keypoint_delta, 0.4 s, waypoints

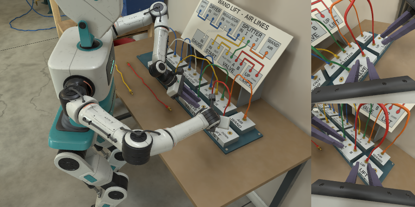R 271 888 872, 31 72 63, 93 -8 -36, 31. L 200 888 1003, 73 68 -10, -23 11 -97, 27. Base. Camera 1783, 0 67 75, 100 0 0

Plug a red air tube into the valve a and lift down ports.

R490483509491523473493518481 L486483525474524506483518503 B500500500
